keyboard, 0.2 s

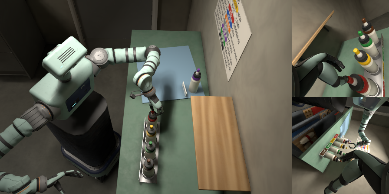R -307 1059 240, 76 53 -37, 44 0 90, 81, tips 13 -10 103, 18 89 104, 3 90 105. L 53 1071 622, 0 100 0, -77 0 64, 21, tips 12 -23 103, 20 -57 105, 5 -57 105. Base. Camera 1306, 0 83 55, 100 0 0

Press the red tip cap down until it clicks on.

L> r1 z3 thumb 1 1 1
